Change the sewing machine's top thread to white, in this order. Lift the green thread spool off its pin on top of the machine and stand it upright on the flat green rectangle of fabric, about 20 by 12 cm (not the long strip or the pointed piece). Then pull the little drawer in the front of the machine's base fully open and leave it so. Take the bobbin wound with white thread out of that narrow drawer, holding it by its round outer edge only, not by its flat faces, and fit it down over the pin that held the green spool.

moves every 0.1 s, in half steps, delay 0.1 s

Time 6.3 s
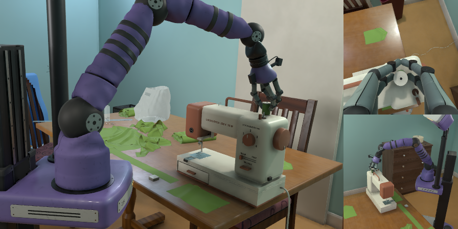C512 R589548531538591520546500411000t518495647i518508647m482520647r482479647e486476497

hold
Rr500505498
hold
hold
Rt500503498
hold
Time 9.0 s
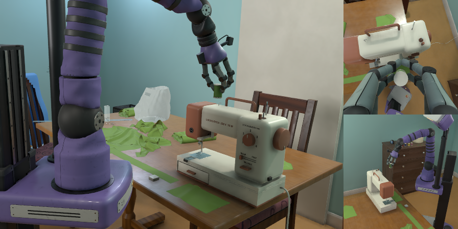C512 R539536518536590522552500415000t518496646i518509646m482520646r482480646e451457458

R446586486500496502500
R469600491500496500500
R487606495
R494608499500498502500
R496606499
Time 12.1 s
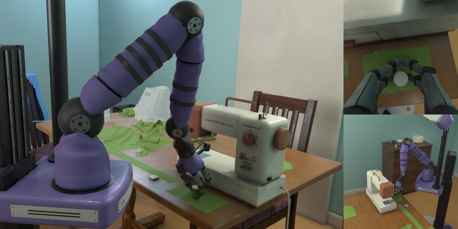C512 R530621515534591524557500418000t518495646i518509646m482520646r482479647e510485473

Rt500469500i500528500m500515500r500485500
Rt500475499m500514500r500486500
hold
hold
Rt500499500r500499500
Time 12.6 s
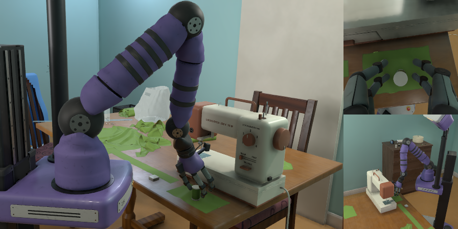C512 R530621515534591524557500418056t518464646i518536647m482535647r482465647e510485473

R498496500
R493480496t500501500i500499500
R485462495
R478446499500498498500
R472446514503496497500
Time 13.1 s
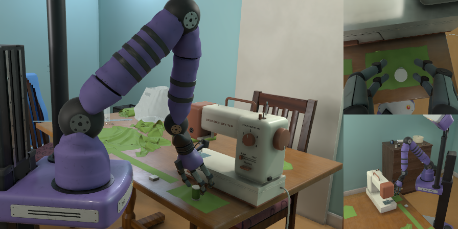C512 R528615514535591524557500418056t518464646i518536646m482536647r482464647e502478472

R473476549503494495500
R474506582506492493500
R477520595506492493500
R479520587506492493500
R480516573506494493500
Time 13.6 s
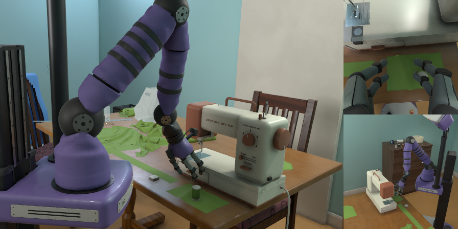C512 R521613532538587530563500422056t518464646i518536646m482536647r482464647e501481485

R485514560505494495500
R488510544
R492506529502498498500
R497502514
R499500504500498498500
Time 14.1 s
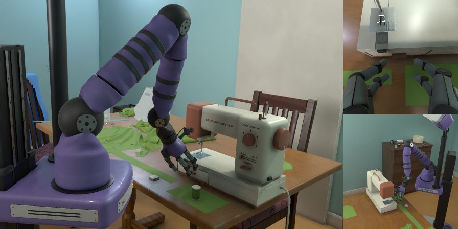C512 R517616545540585535566500424056t518464646i518536646m482536647r482464647e503486493

hold
R500500500500500500500
R500502500
R505514503
R509526506
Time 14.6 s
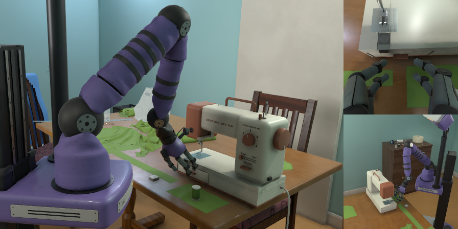C512 R517616545540585535566500425056t518464646i518536646m482536647r482464647e504487494

R512530509502498500500
R510528510
R510522508
R508514508
R505508503
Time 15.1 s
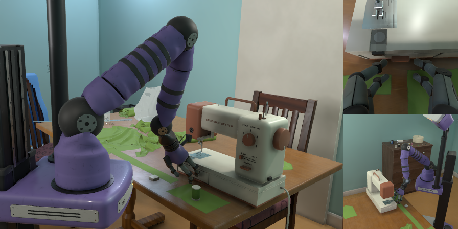C512 R521624548539585536566501425056t518464646i518536646m482536647r482464647e509494496

hold
hold
Rm500499500
Rt500506500i500494500m500494500r500506500
Rt500511500i500488500m500488500r500512500
Rt500511500i500488500m500488500r500512500
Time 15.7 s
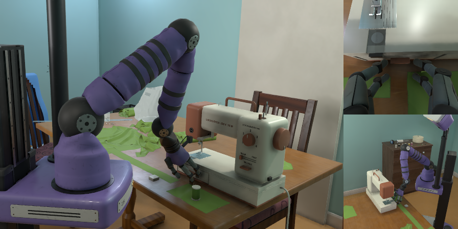C512 R521624548539585536567501425047t518469646i518532647m482531647r482468647e509495496

Rt500503500i500495499m500495499r500505499
Rt500510497i500485495m500485495r500515495
Rt500521492i500470488m500472488r500528488
Rt500528488i500462482m500466483r500534483
Rt500527489i500464483m500476488r500524488
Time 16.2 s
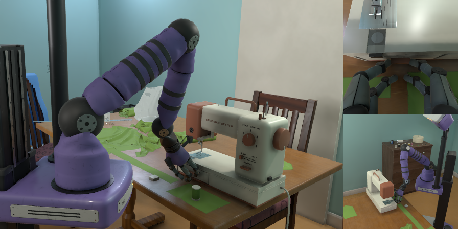C512 R521624548539585536567501425036t518474646i518525646m482505639r482494639e509495496

R493498494498500502500t500531488i500460482m500483492r500518492
R483496486492500507500t500530488r500517492
R476494478489500512500i500461482r500516492
R473494474489500514500t500526490i500462484m500485493r500514493
R471494473487500513500t500524492i500466486m500489495r500511495
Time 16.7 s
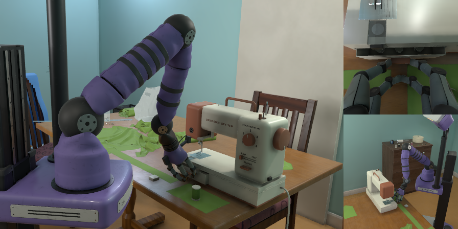C512 R516624544533590530567500425035t518474646i518526646m482505640r482495640e505490496

R469496473486500515500t500522492i500469488m500491496r500508496
R471496475488500516500t500521493i500472489m500494497r500506497
R475496476489500512500t500518494i500475491m500496498r500504498
R482496482490500510500t500517495i500477492m500499499r500502499
R487498487492500508500t500516495i500478493m500499500r500501500
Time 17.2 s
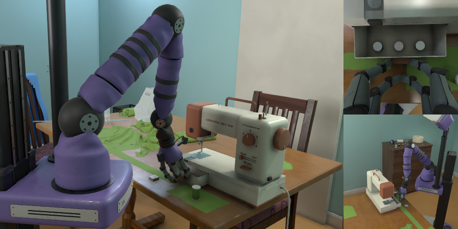C512 R509623537521596520567500426036t519474646i518526646m482506641r482494641e496484499

R492498492i500479493m500499500r500501500
Rt500515496i500480494m500499500r500500501
hold
Ri500481494m500500499
R500500500t499514496i500483495m500502501r500499500
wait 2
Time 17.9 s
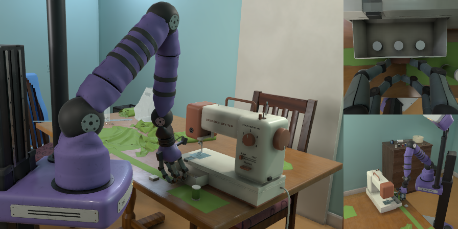C512 R508623537520596518567500426036t518473647i518526646m482509642r482492642e494483500

Rt500514496
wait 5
Rt500509498i500488497
Rt500502500i500497500
Rt500499500i500501500m500501500r500499500
R500500500t500499500i500501500m500502500r500498500
Rt500498499i500502499m500503500r500497500
Rt500498499i500502499m500503500r500497500
Rt500493500i500507500m500512502r500488502
Rt500494500m500518503r500482503
Rt500497500i500503500m500518503r500482503
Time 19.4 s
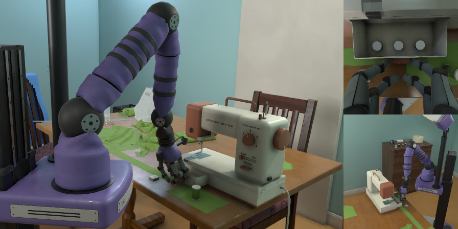C512 R508623537520596518567500426048t519467647i518531646m482516643r482484643e494483500

Rt500502500m500512503r500488503
R500494500i500499500m500507502r500493502
R497478497
R495462497m500502500
R500450498r500499500
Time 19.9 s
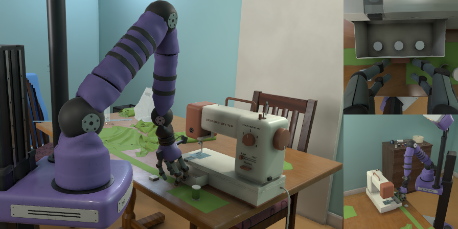C512 R508620536520596518567500426049t519468647i518533646m482532647r482469647e489479499

R507450506503500497500
R520462523508500492500
R534480530508500490500
R539494535509500488500
R535498536511500488500
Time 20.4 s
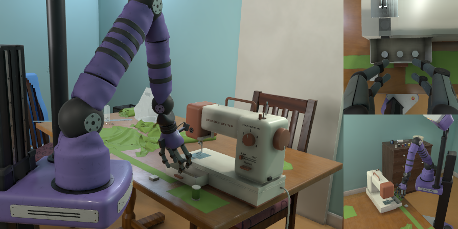C512 R513610541526594523567500426049t519468647i518533646m482532646r482468647e485475497

R527500528510500490500
R518500518508500493500
hold
R502498502
hold
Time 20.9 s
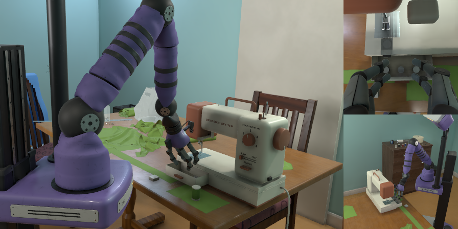C512 R518610547531591529567501426049t519468647i518533646m482532646r482468647e491478495

hold
R502506500t500504500i500496500m500496500r500504500
R502510500t500505500i500495500m500495500r500505500
R503512503t500505500i500495500
R503512503t500505500i500495500m500495500r500505500
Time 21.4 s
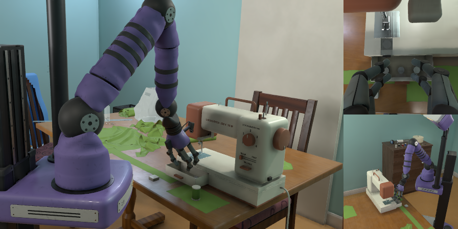C512 R519612547531591529567501426042t519472647i518529647m482529647r482471647e492479496

R503514503i500495500m500496500r500504500
R502514500t500507498i500490498m500490498r500510498
R502514500t500501500i500498500m500498500r500502500
R503514503
R503514505
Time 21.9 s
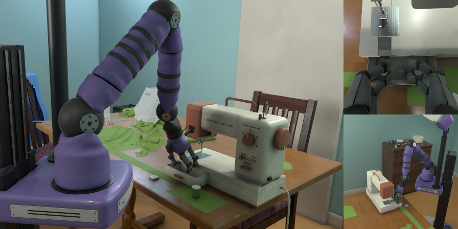C512 R520616548531590529567501426028t519478646i518522646m482522646r482479646e496483497

R503514505
R503516503
R504516501
R502514500
R500512502
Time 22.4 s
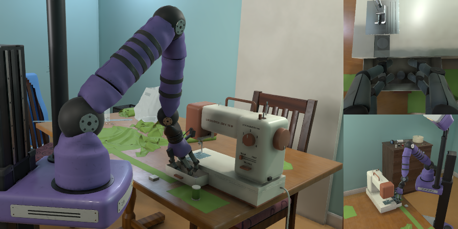C512 R521620549531590529567501426031t519476647i518524646m482524646r482477646e500487498

R500508500
hold
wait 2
Rt500505500i500495500m500496500r500505500
hold
Rt500505500
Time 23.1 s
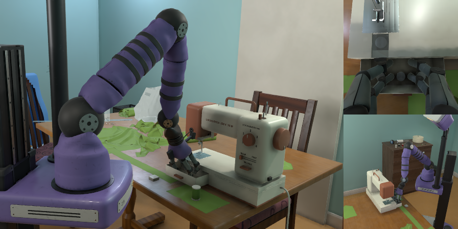C512 R521621549531590529567501426028t519478647i518522646m482522646r482478646e501488499

Rt500505500i500495500m500496500r500505500
Rt500505500i500495500m500496500r500505500
Rt500505500
Rt500505500i500495500m500496500r500505500
Rt500505500i500495500m500501500r500499500
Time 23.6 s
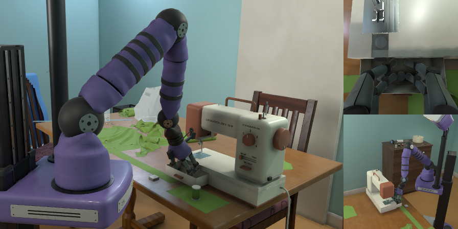C512 R521621549531590529567501426013t519486647i518515646m482518646r482483647e501488499

Rt500505500i500495500r500499500
R500502500t500505500i500495500m500501500r500499500
Rt500505500i500495500
Rt500505500i500495500
Rt500503500i500495500
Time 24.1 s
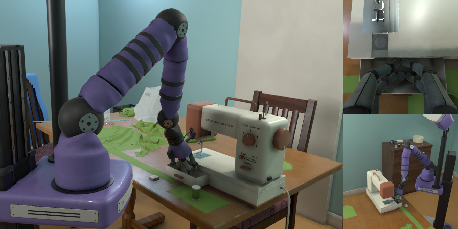C512 R521621549531590529567501426000t519494647i518509647m482518646r482483646e501488499

Rt500503498i500496498m500496499r500505499
Ri500496497
Ri500496497
Rt500504499i500495498m500494499r500506499
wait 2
Rr500505498
hold
R498494500
